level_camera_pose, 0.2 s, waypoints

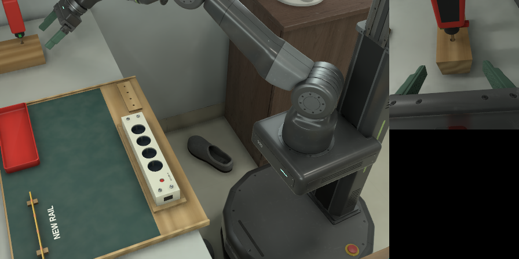R -466 831 1245, -73 61 -31, -38 0 92, 100. Camera 910, 0 71 71, 100 0 0
R384708561427561469462500592100

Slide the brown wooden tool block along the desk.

R377713559429564471462500593100
